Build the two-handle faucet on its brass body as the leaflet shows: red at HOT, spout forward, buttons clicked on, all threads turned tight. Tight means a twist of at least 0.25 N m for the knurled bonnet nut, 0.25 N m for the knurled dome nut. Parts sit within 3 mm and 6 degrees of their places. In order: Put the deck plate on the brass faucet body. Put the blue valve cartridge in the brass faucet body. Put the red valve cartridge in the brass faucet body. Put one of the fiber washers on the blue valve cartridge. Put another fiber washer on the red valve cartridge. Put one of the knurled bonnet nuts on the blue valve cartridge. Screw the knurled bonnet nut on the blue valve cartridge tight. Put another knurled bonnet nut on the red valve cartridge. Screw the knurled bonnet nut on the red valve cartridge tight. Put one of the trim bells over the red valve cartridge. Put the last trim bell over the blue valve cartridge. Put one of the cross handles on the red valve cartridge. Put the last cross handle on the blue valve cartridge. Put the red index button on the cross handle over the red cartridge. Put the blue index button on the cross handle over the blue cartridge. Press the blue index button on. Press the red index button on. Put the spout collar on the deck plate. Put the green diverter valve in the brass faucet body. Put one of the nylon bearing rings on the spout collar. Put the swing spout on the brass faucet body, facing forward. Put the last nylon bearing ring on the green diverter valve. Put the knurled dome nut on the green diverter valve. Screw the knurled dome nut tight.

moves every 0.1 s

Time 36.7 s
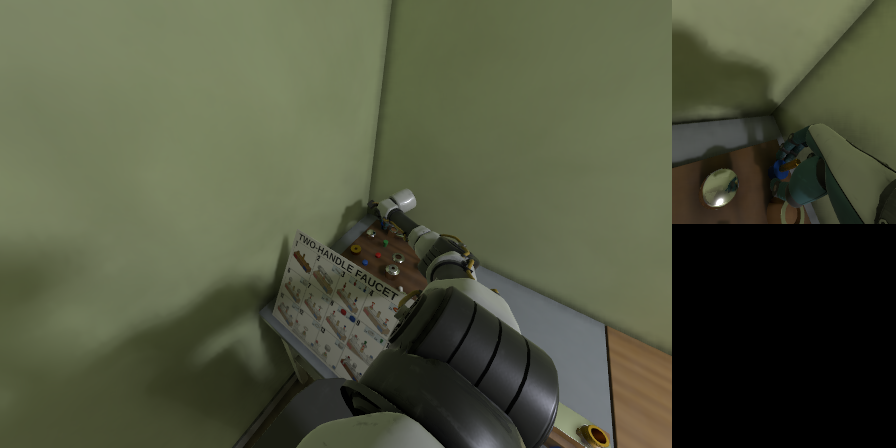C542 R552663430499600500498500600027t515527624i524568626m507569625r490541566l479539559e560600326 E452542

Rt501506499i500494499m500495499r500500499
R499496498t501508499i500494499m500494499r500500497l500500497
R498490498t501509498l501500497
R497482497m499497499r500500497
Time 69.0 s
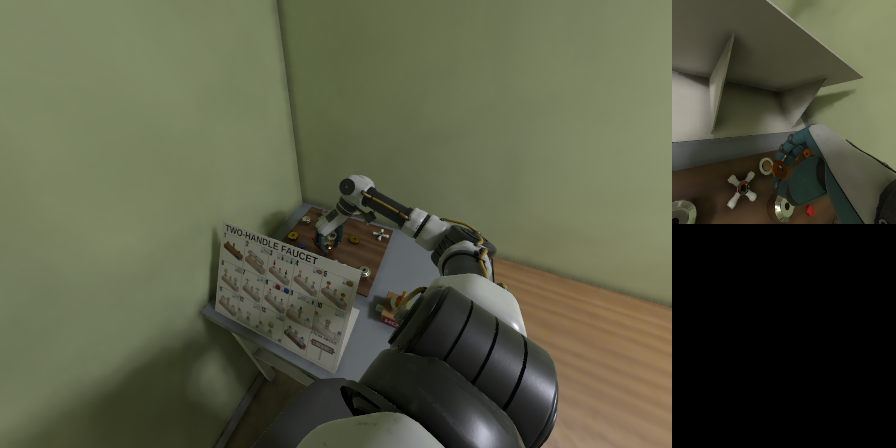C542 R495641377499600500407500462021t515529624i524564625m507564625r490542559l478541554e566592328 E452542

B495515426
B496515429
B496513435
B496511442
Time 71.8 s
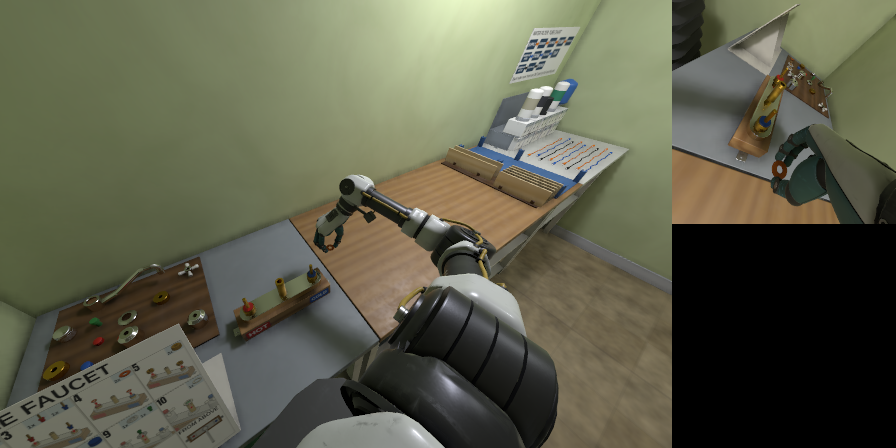C542 R495641377500600500407500462021t515529625i524564625m507564625r490542560l479541554e566592327 E452542

R491483485500493500500
R483479474500488500500
R475480464500483500500
R472486460500481500500
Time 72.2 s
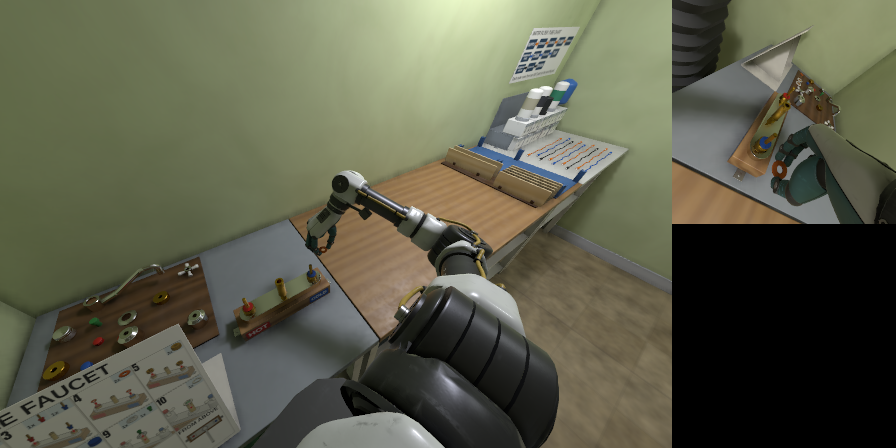C542 R488634367500600500415500447021t515529625i524564625m507564625r490542560l479541554e563594328 E452542

R474493463500482500500
R483503475500488499500
R492509487499494499500
R498507495499498500500
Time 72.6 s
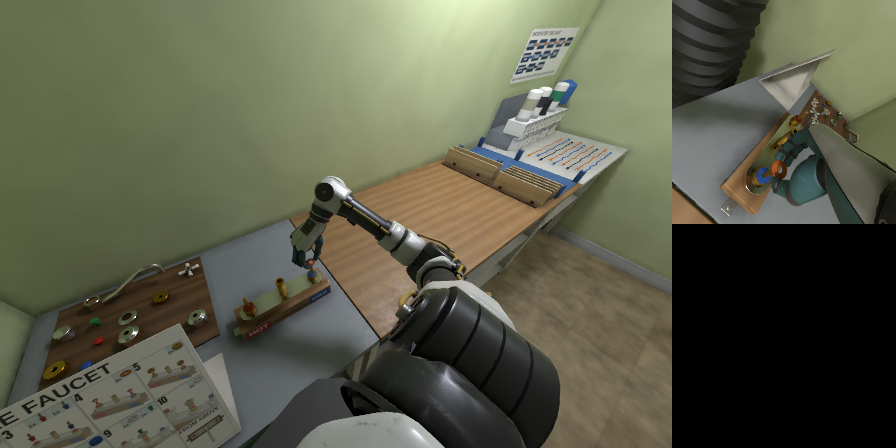C542 R481635356501600500427501432021t515529625i524564625m507564625r490542560l479541554e555604326 E452542

hold
hold
hold
hold
R499500499
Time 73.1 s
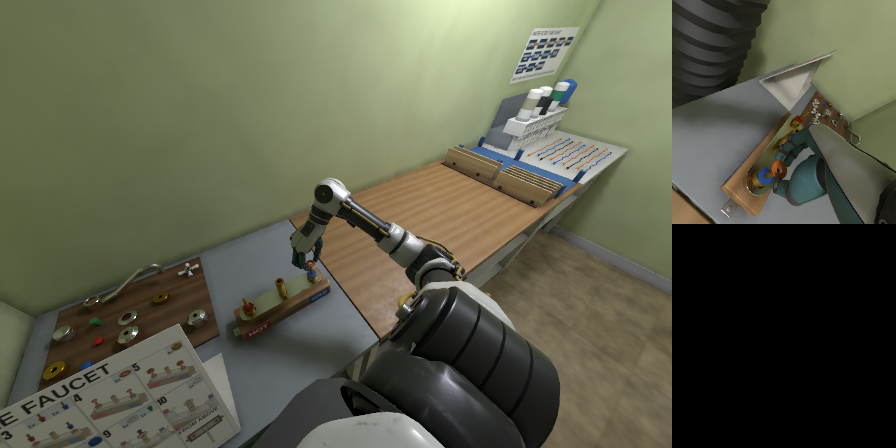C542 R481635356500600500427500431021t515529625i524564625m507564625r490542560l479541554e554605325 E452542

R499502500
R499503500
R499504499
R500504499
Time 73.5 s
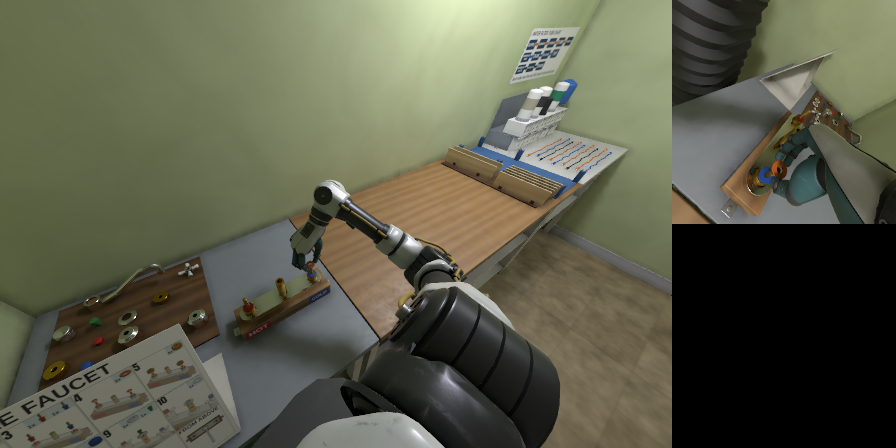C542 R480637356500600500427500431021t515529625i524564625m507564625r490542560l479541554e554606325 E452542

R500504499
hold
hold
hold
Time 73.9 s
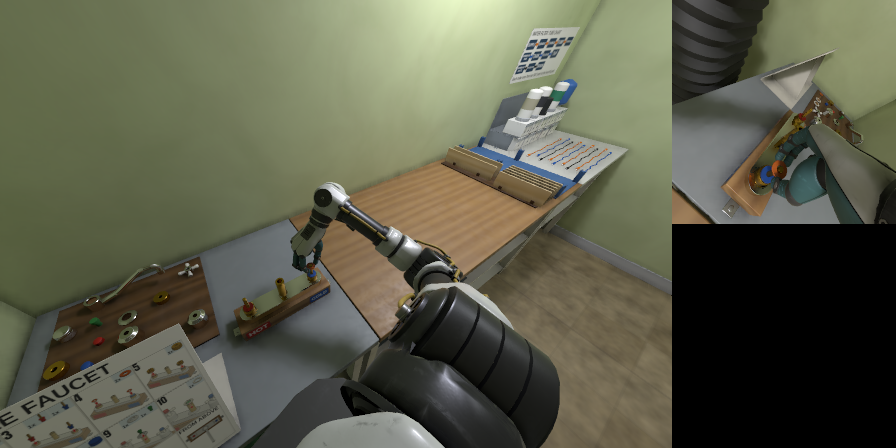C542 R480639356500600500427500431021t515529625i524564625m507564625r490542560l479541554e553607324 E452542

R499506499
R500513499
R500514499
R499513499
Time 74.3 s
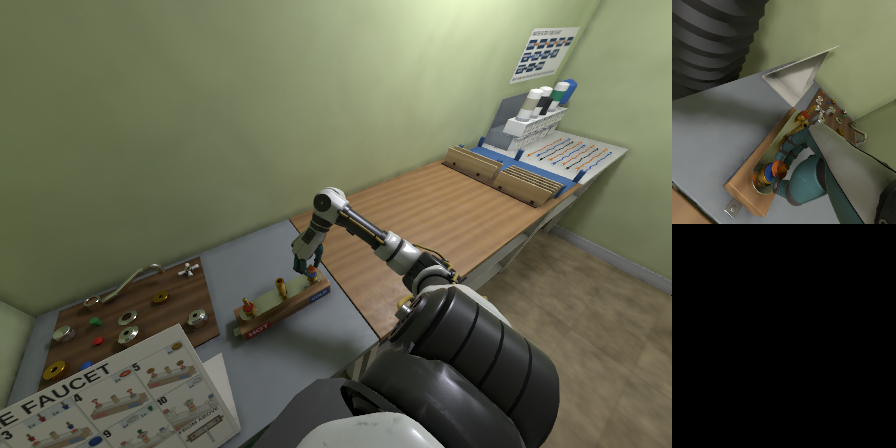C542 R481643356500600500427500431021t515529625i524564625m507564625r490542560l479541554e552609322 E452542

R499511499
R500508499t500504499i499497499
R500503499t500501500i500499500
Rt500499500i500501500m500501500
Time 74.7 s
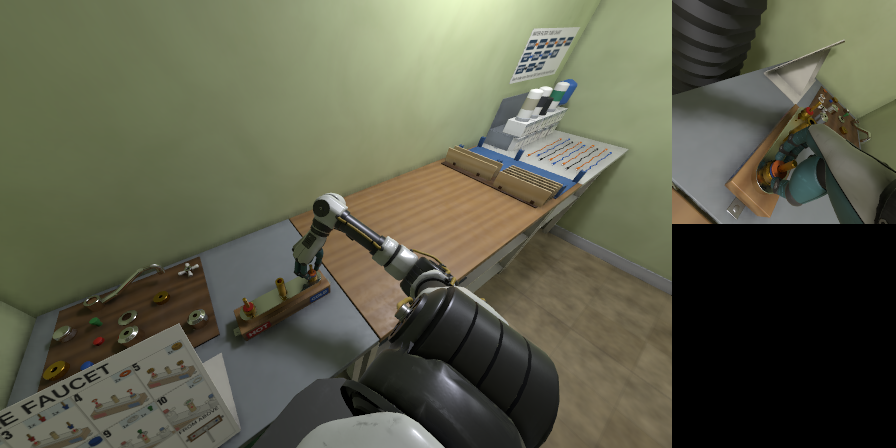C542 R481647356500600500427500431021t515528625i524565625m507564625r490542560l479541554e552611321 E452542

Rt500497500i500503500m500504500
Rt500495500i500505500m500506500
R499499499t500495500i500506500m500507501r500500502l500500502
Ri500504500m500503501r500500503l500500503
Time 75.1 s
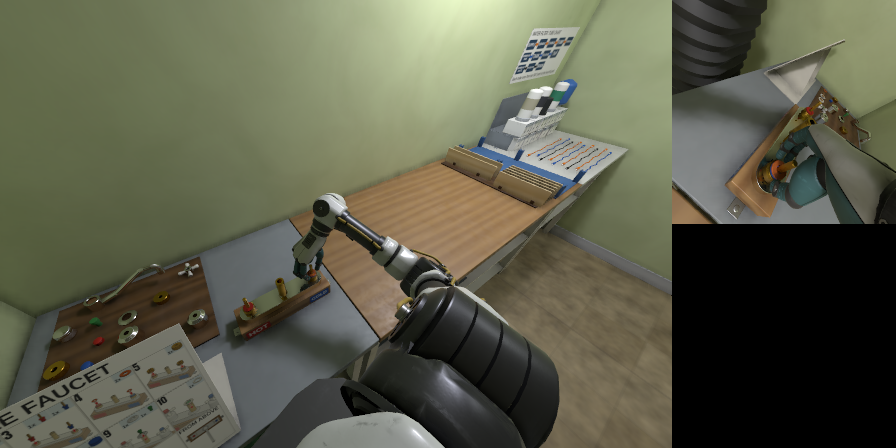C542 R480647356500600500427500431031t515524625i524570626m507570625r490542560l479541554e551611321 E452542

Ri500501500
Rr500500502
Rr499500502l500500502
Rt501500500
hold
Rr500499501l500499501
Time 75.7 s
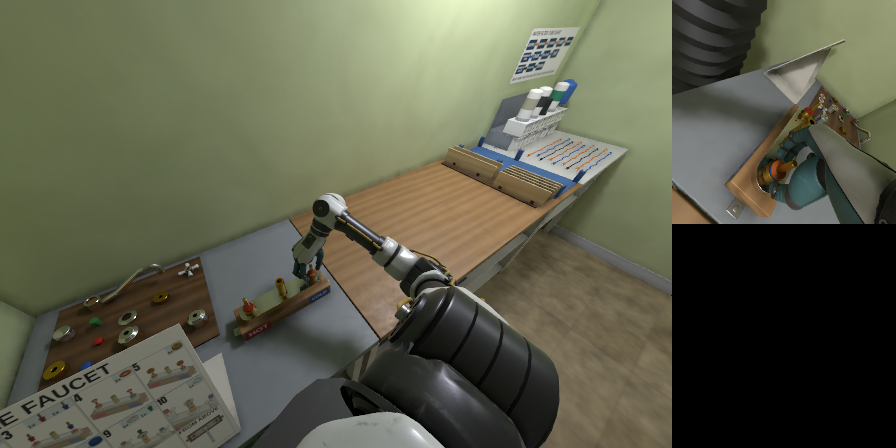C542 R480647356500600500427500431033t515522625i524571626m507571626r489542564l478540558e551611321 E452542

R500497499
R500487499
R500475499t500498500i500503500m500502500r500499501l501499501
R500465501500501500500
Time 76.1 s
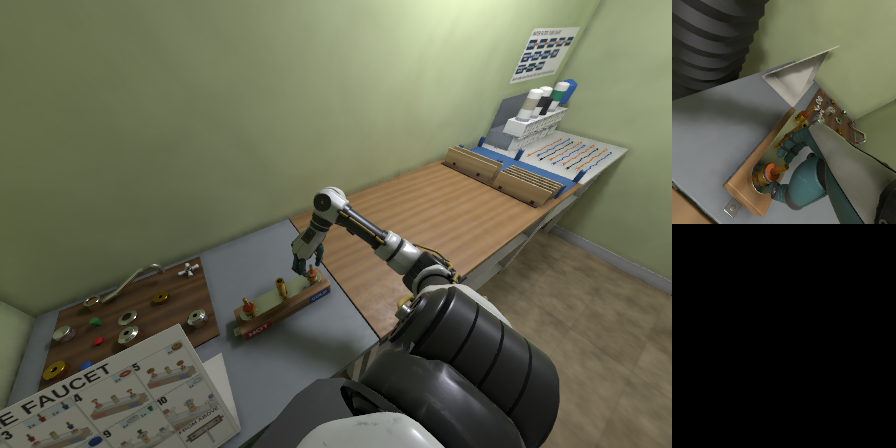C542 R481641356500600500427500432035t515521625i524572626m507572626r490540566l478539560e553608323 E452542

R502462506500504500500
R509469521500512500500
R516483536500520500500
R520497548500526500500
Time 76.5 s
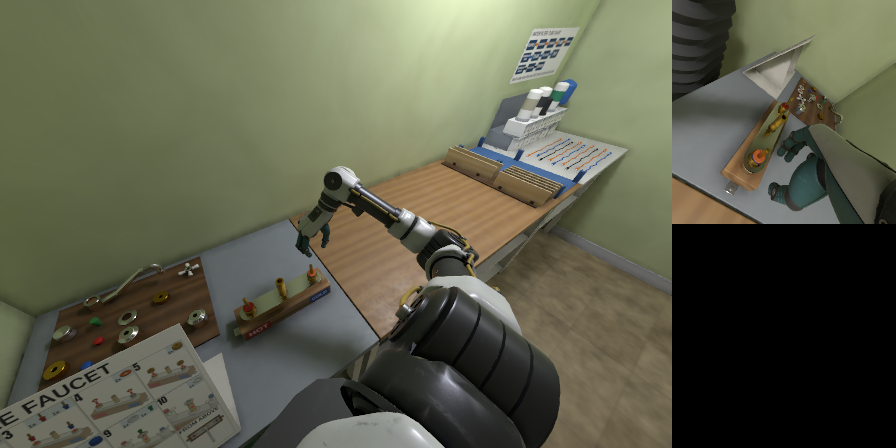C542 R486630368500600500414500449038t515520625i524574626m507573626r490540566l479539560e560596329 E452542

R522508555500529500500
R522516554500529500500
R519520547501526500500
R513520532501518500500
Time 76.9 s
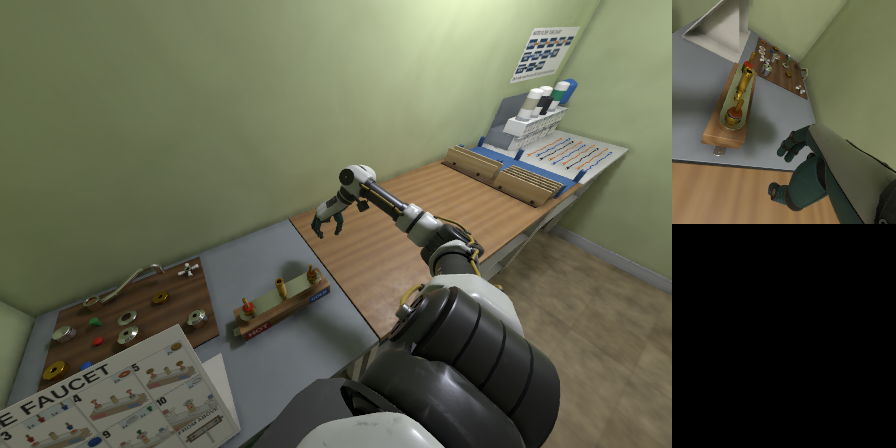C542 R494638390500600499401500488038t515520625i524574626m507573626r490540566l479539560e561593329 E452542

R507516517501510500500
R503509506
R500502500501501500500
hold
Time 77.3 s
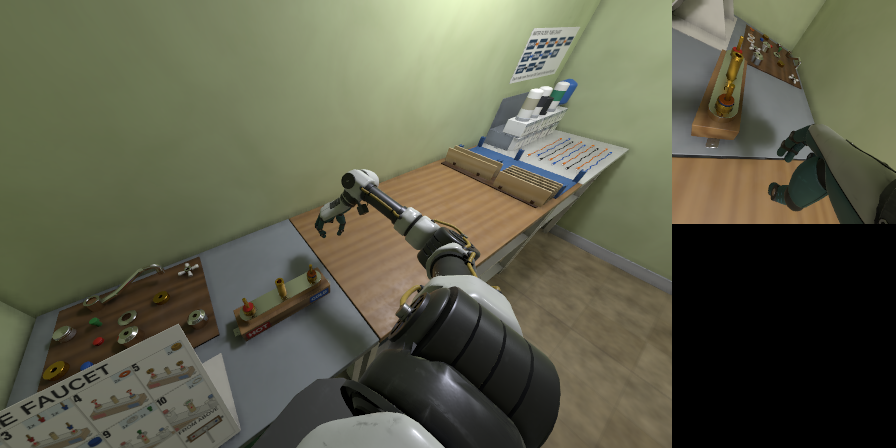C542 R496641393500600500400500494038t515520625i524574626m507573626r490540566l479539560e560595329 E452542

hold
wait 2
R500498499 B500500503
B498501512
B496503524
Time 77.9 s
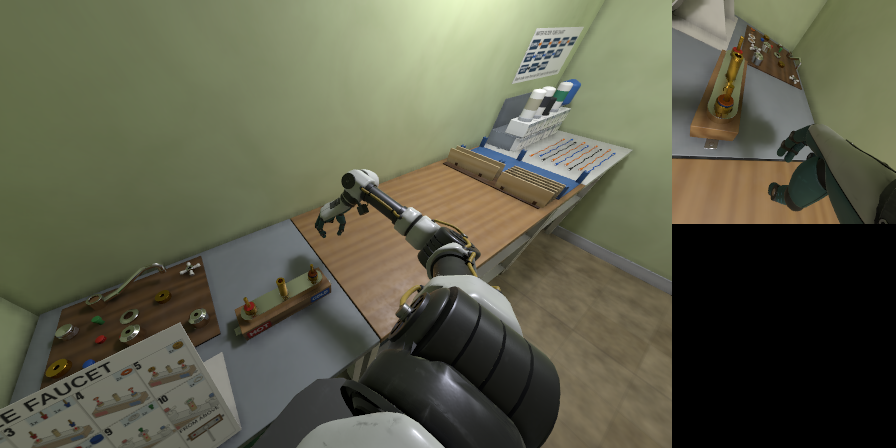C542 R496641393500600500400500494038t515520625i524574626m507573626r490540566l479539560e560595329 E452542

B494505537
B492506549
B490507558
B489508565
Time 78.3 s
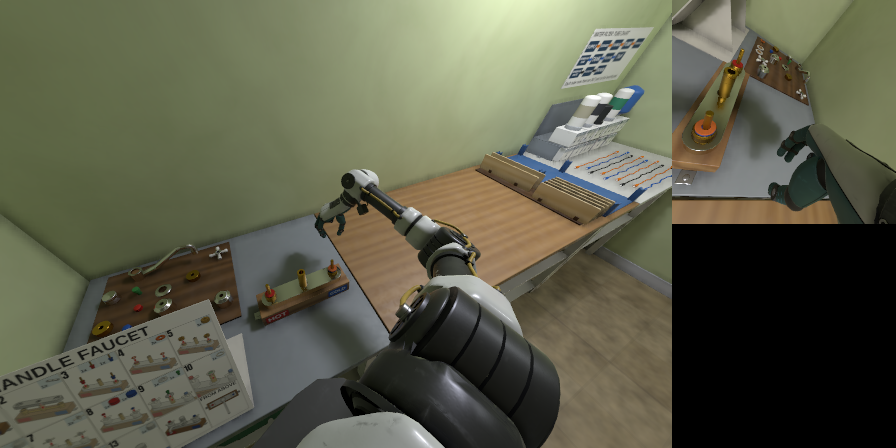C542 R496641393500600500400500493038t515520625i524574626m507573626r490540566l479539560e558595330 E452542

B488509570
B488509574
B488508575
B488508574
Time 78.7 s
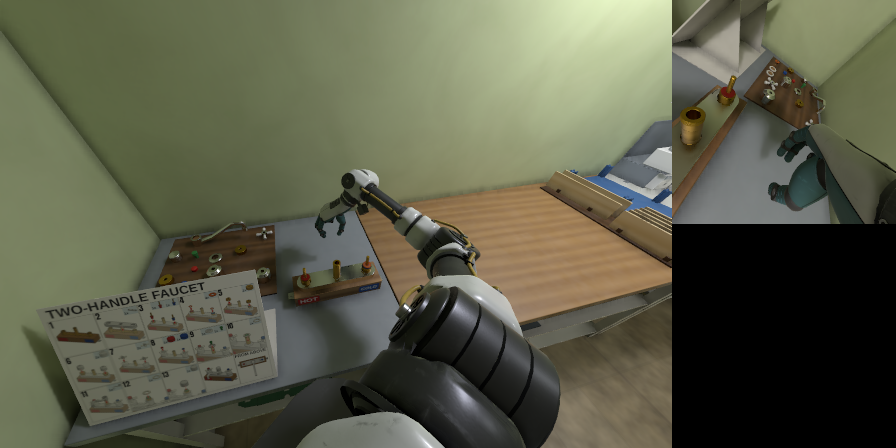C542 R496641393500600500400500493038t515520625i524574626m507573626r490540566l479539560e560595329 E452542

B489508568
B490508563
B491506553
B493505543
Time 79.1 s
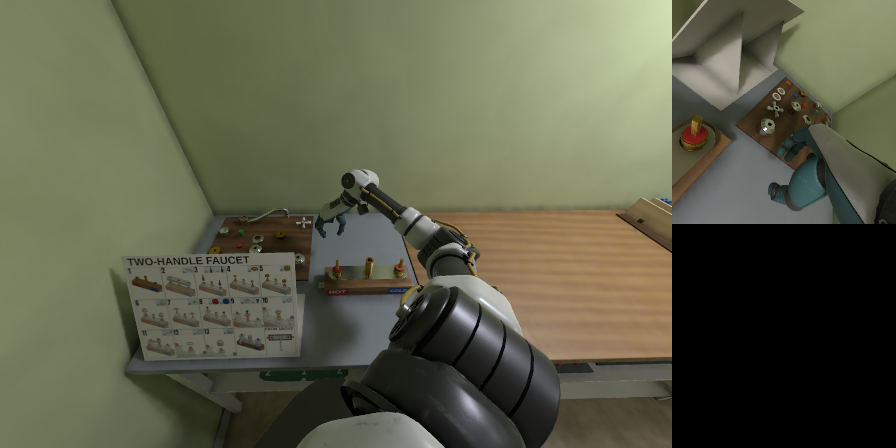C542 R496641393500600500400500493038t515520625i524574626m507573626r490540566l479539560e560595329 E452542

B495504532
B497503520
B499501509
B501498508
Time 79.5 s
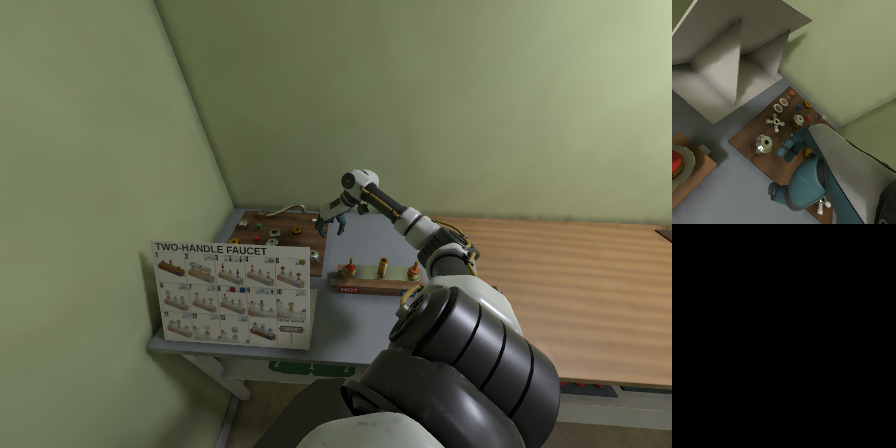C542 R496641394500600500400500493038t515520625i524574626m507573626r490540566l479539560e560595329 E452542

B502494518
B504491532
B505488544
B507485553
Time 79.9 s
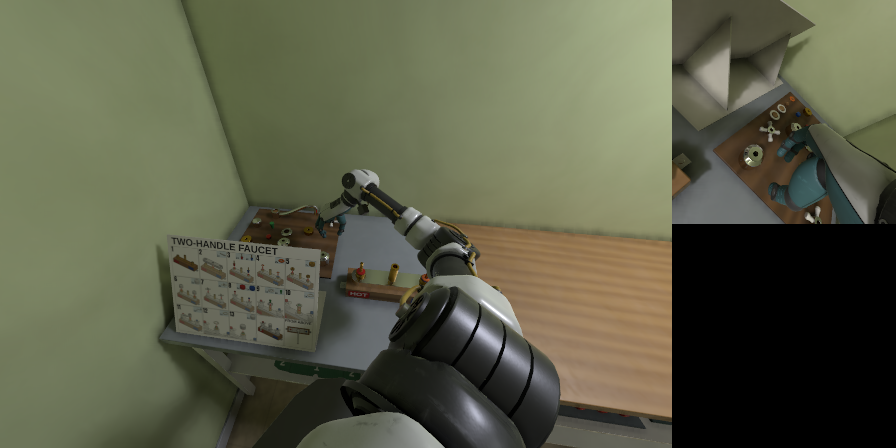C542 R496641394500600500400500494038t515520625i524574626m507573626r490540566l479539560e560595330 E452542

B508483562
B509481569
B510481572
B510480575
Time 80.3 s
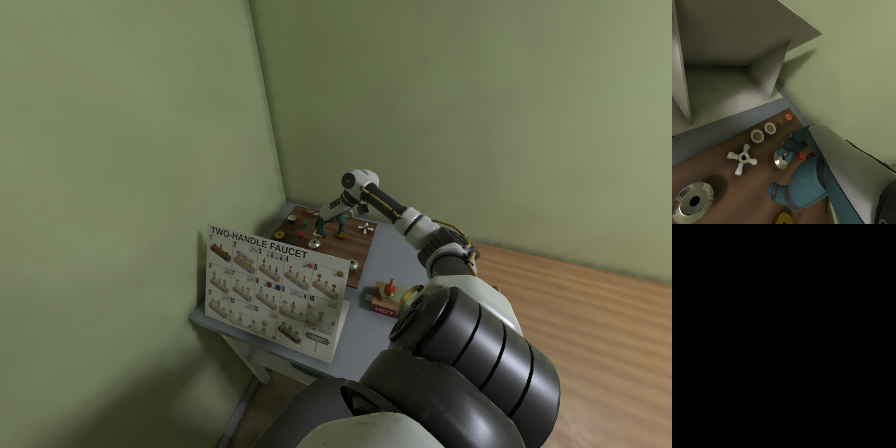C542 R496641393500600500400500493038t515520625i524574626m507573626r490540566l479539560e560595329 E452542

B510480575
B509481570
B509482565
B508484559
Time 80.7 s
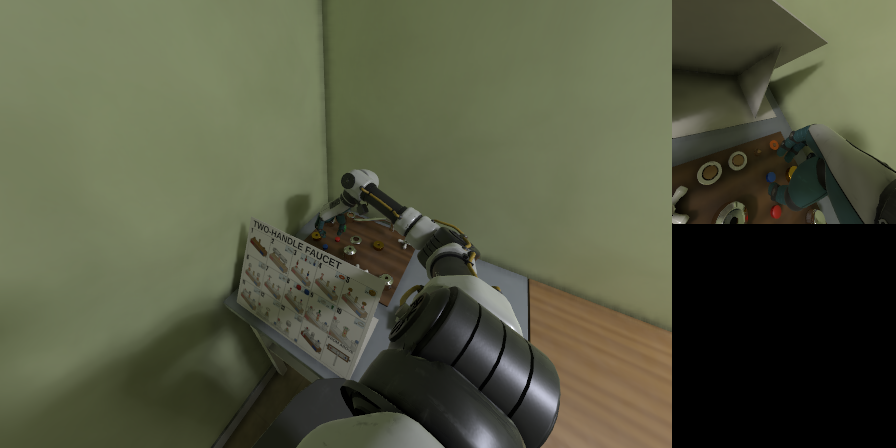C542 R496641393500600500400500493038t515520625i524574626m507573626r490540566l479539560e560595329 E452542

B506487549
B505489540
B503493527
B502496515
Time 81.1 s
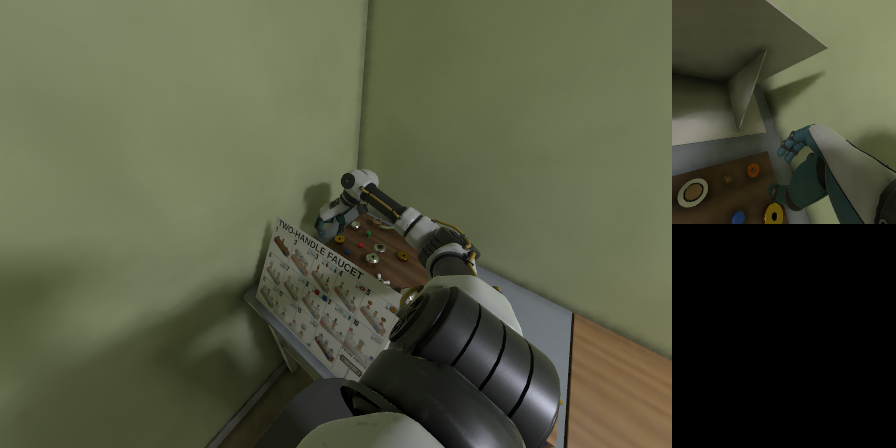C542 R496641393500600500400500493038t515520625i524574626m507573626r490540566l479539560e560595328 E452542

hold
hold
hold
hold
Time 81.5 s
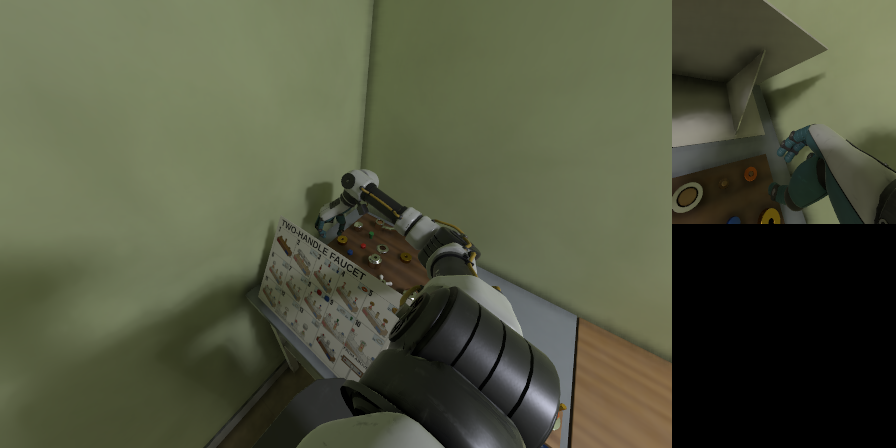C542 R496641393500600500400500493038t515520625i524574626m507573626r490540566l479539560e560595329 E452542

hold
hold
hold
hold
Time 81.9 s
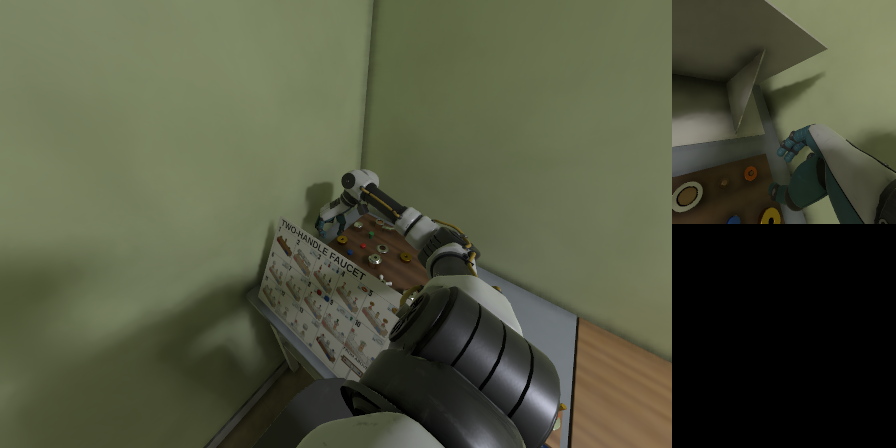C542 R496641393500600500400500493038t515520625i524574626m507573626r490540566l479539560e560595329 E452542

R499505496500504500500
R498514493500509500500
R497524491500513500500
R497530491501513500500
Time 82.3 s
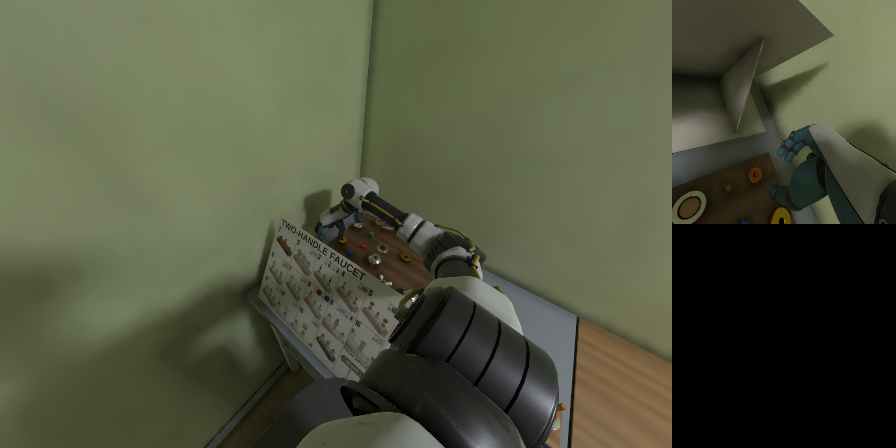C542 R495648391500600500400500506038t515520625i524574626m507573626r490540566l479539560e563597326 E452542

R498526493501509500500
R498519496500505500500
R499508498
hold
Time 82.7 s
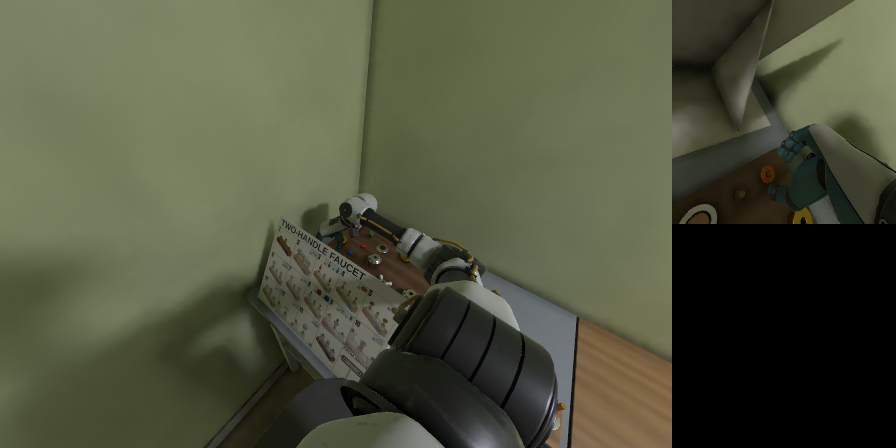C542 R495657390500600500401500515038t515520625i524574626m507573626r490540566l479539560e563602322 E452542

hold
hold
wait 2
R499506499
R499514500
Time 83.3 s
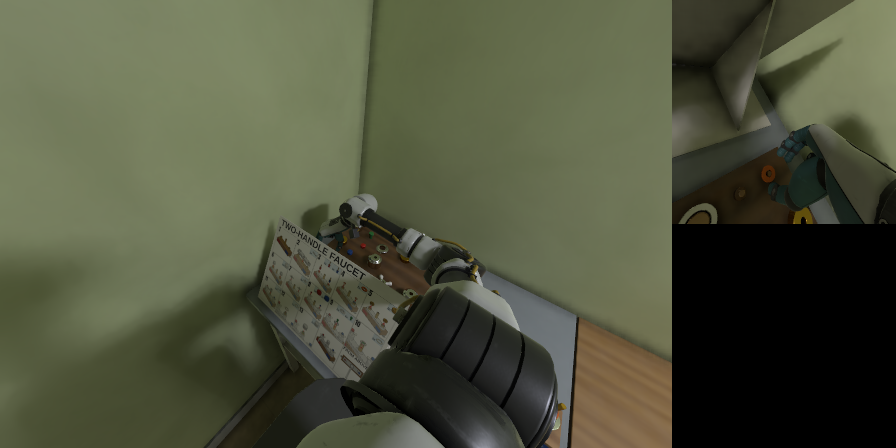C542 R495658390500600500401500514038t515520625i524574626m507573626r490540566l479539560e563603322 E452542

R499517500
R498516499
R499513499
R500509499t500507500i500494500m500494500
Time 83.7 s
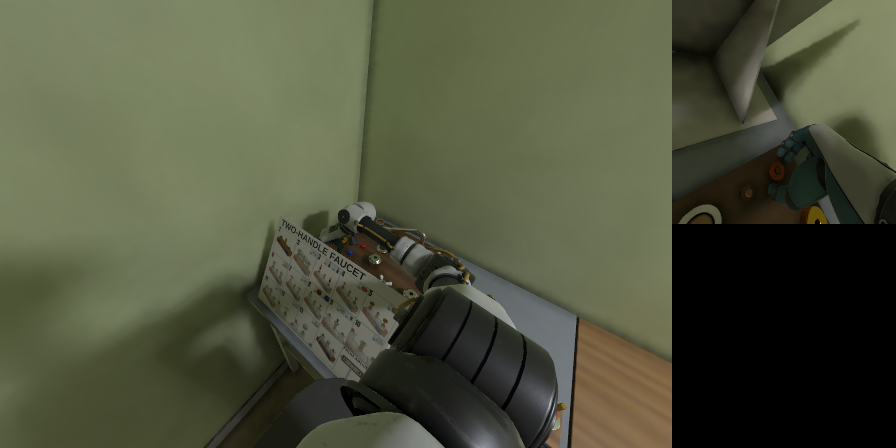C542 R495666390500600500401500514038t515520625i524574626m507573626r490540566l479539560e559607320 E452542

hold
R499500499i500494500m500494500
Rt500505500i500494500m500495500
Rt500505499i499497499m500497499l500500499
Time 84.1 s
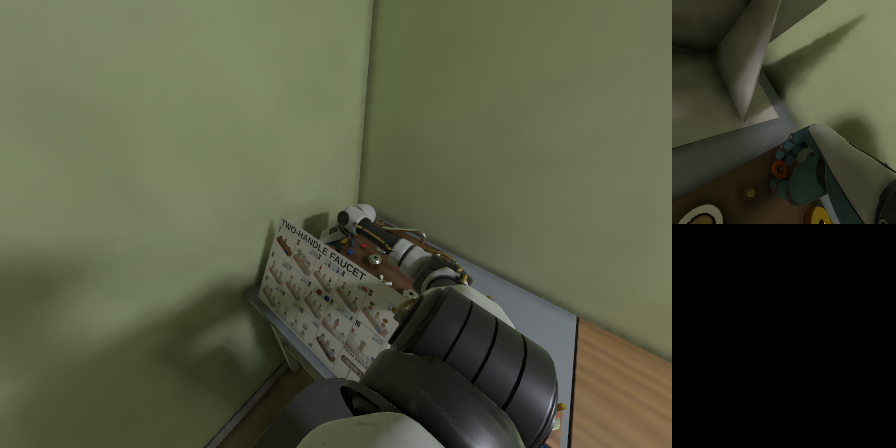C542 R494667390500600500401500514024t515527625i524566626m507566626r490540566l479539560e558608320 E452542

Rt500509498i499495499m499495498r500500497l501500497
R500497498t500509497
R500492498r500500497
R500487499m500495499r500500497l501500497
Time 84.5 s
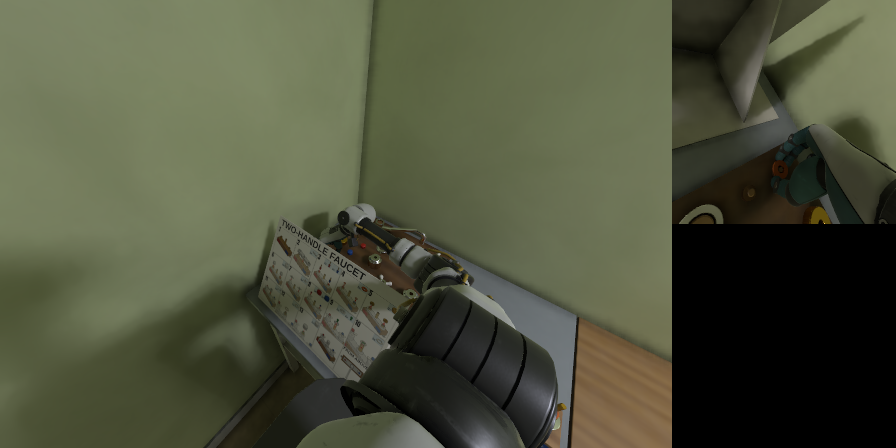C542 R494666390500600500401500514020t515530624i524565625m506565625r490540563l479539557e559608320 E452542

R500483499500499500500
R500481498500496500500r500500497
R502474495500488500500m500495498r500501497l500500498
R503468492500479500500
